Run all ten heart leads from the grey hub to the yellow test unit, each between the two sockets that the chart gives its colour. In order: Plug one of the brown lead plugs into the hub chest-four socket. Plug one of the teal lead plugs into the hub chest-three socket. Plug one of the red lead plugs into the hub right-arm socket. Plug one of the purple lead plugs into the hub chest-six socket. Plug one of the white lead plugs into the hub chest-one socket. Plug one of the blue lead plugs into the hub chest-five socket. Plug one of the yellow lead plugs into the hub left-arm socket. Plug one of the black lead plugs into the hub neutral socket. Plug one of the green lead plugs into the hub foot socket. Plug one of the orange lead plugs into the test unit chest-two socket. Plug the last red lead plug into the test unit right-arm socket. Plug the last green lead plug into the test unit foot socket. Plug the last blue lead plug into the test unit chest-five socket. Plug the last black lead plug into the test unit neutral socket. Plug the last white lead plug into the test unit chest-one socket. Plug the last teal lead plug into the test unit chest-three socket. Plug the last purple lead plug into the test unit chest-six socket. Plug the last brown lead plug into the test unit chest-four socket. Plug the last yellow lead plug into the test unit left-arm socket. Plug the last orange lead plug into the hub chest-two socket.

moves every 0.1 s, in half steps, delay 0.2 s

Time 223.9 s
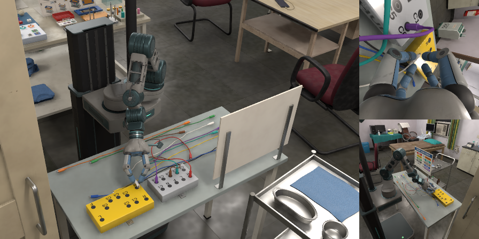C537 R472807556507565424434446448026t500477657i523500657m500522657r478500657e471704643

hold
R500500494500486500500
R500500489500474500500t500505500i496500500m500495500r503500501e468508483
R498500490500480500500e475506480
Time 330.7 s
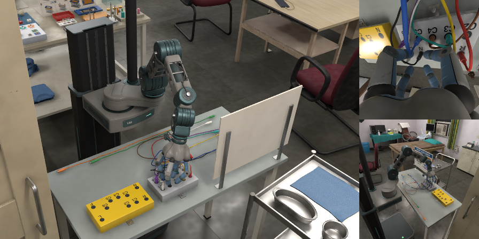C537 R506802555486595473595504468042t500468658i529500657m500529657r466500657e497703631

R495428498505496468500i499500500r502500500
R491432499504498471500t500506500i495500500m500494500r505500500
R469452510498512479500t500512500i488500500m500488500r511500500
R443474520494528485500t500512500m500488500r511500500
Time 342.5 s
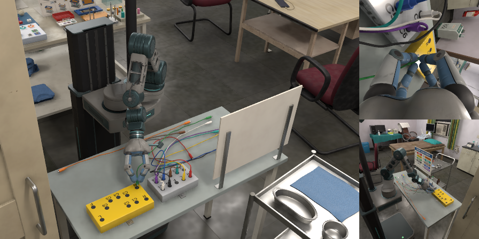C537 R472808556507564423434445448013t500481657i514500655m500514655r482500656e471704642

hold
Rt500501499m500501500r502500499
Rt500499500i504500501m500504501r499500500
Rt500497500i507500502m500507502r496500501
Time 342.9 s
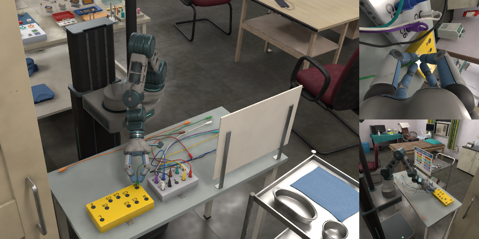C537 R472808556507564423434445448014t500481657i515500655m500515655r482500656e471704642

Rt500496501i507500502m500507502r495500501
hold
hold
R500504500
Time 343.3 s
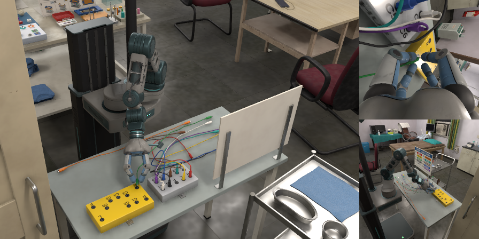C537 R472808556507564423434445448024t500478657i521500657m500521657r478500657e471704642

R501512502
R500516506t500506500i496500500m500495500r505500500
R499516509
R498510507t500506500i495500500m500495500r501500500
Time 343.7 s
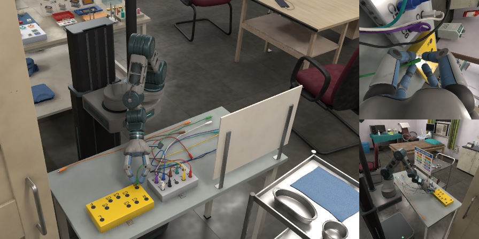C537 R473809556507564423434445448026t500477658i522500657m500522658r477500658e471705641

Rt500501500i495500501m500495500r498500500
Rm500495500
R501500502i495500500m500494500
R500500504i494500500m500494500
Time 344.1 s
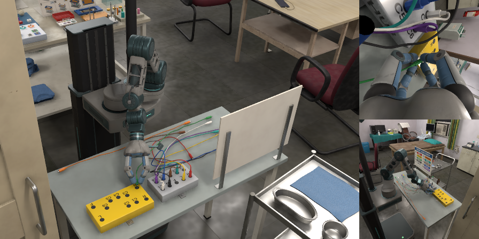C537 R472811558507564423434445448014t500483658i516500658m500516658r479500658e470706640

R500498504i494500500m500499500
R498494507t500504498i495500497m500495497r505500498
R499488509t500508496i490500493m500489493r511500495
R499476509t500507497i492500494m500491495r510500496
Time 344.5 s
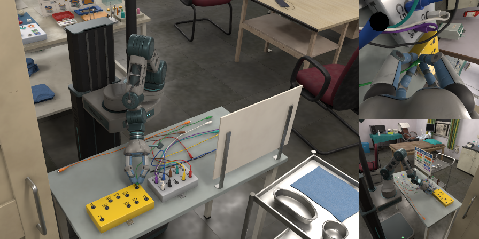C537 R472810558507564423434445448012t500482658i512500659m500513659r478500658e470705641

R498462507t500506497i493500496m500492496r509500496
R500466504i493500496m500492495r509500496
R500482500
Rm500491495
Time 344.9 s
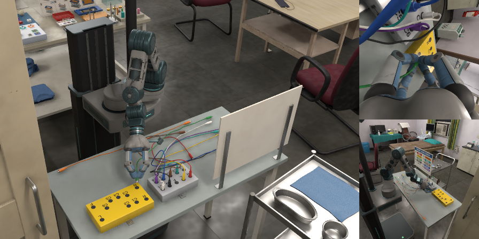C537 R472805560507564423434445448006t500485657i509500656m500510656r481500656e471702645

hold
hold
hold
R506472500510496505500t500507497i490500495m500488494r511500495
R515442499523490508500t500511494i484500490m500482489r517500491
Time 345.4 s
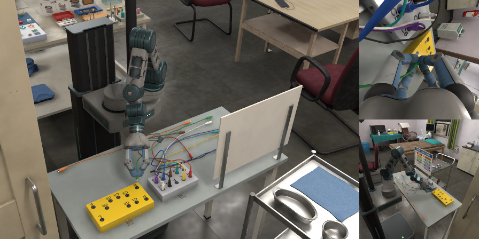C537 R472804560507564423434445448006t500485656i509500656m500511656r481500656e472701647

R532426499533484513500t500512494i483500490m500481489r518500491
R548426501542478514500i482500489m500480488r519500490
R562436500544476513500t500512493i481500488m500479487r520500489
R569448501544476513500t500513493i481500487m500478486r521500488
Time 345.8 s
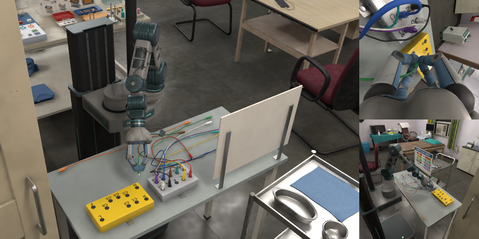C537 R475795560508574433441450437005t500486656i508500656m500510656r482500656e476696654

R577466498544474515500t500514492i480500486m500477485r522500487
R581480499544474515500i479500485m500476484r523500486
R585502497544474515500t500515492i478500485m500475484r524500486
R584524495542474514500t500515491i477500484m500474482r525500485
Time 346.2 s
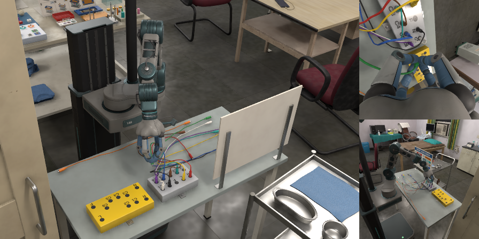C537 R489784561509591461458468415005t500487656i508500655m500510656r482500656e482694652

R578556491539474513500t500516491i476500483m500473482r526500484
R564578488535478512500t500517490i475500482m500472480r527500483e544560402
R543580490520488507500i474500481m500471480r528500482
R523564493t500515492i478500485m500475483r524500485
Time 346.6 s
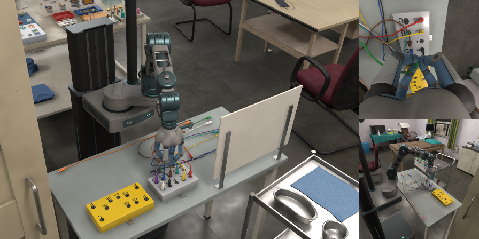C537 R506789561504600491477492403004t500487656i508500655m500510656r482500656e489701634

R507536497t500516491i476500483m500473482r526500484
Rt500518489i473500480m500470478r529500481
R500502500t500517490i474500481m500472480r528500482
R500500500t500513493i479500486m500476485r523500487
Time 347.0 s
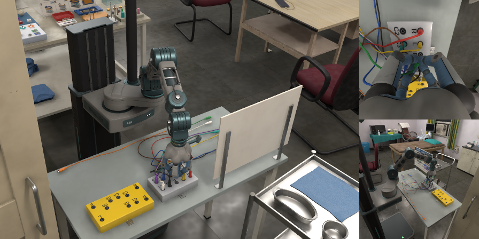C537 R512802560500600500482500402004t500487656i508500655m500510656r482500656e494709623

hold
hold
hold
R497510499t500516491i476500483m500473481r526500484
R497520499t500516490i475500482m500472480r527500483
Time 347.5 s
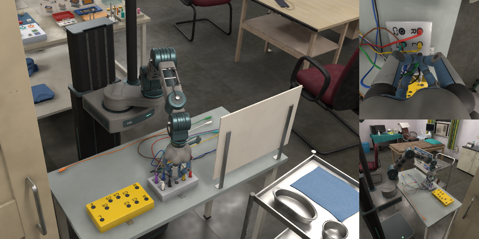C537 R512802559501600500482500402004t500487656i508500655m500510656r482500656e494709623

R497522499
R501518497t500517490
R505512496
R508508493t500518489i473500480m500470478r529500481
